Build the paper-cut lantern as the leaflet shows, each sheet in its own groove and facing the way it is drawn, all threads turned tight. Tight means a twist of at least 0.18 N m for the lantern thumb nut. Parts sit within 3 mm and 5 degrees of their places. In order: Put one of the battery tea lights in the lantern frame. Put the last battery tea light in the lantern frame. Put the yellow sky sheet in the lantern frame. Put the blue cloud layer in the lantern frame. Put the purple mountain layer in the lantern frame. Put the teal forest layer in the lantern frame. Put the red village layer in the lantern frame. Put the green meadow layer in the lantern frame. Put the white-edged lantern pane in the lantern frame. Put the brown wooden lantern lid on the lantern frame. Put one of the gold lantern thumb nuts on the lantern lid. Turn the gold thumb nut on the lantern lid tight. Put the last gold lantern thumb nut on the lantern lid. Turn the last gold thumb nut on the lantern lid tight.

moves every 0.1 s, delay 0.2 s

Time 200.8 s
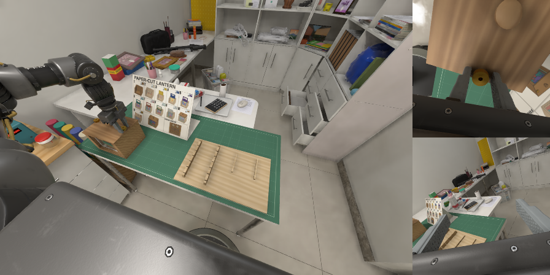C550 R631565286473507596596514526110e634589165 L397624371500600500514500599034e370540319 E518549

L500500500500439500500e500499500
L500500500500439500500
L500499500500444499500e501495500
L500500500500461499500
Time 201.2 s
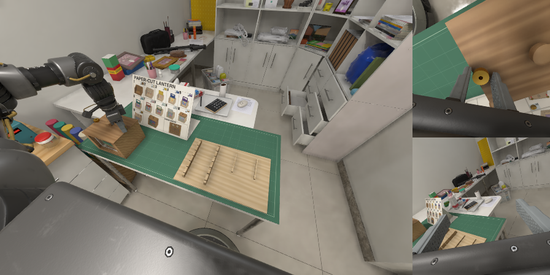C550 R631565286473508596596514526110e634589165 L397624371500600500439500579034e369540319 E518549

L500500500500482500500
L500500500
hold
hold
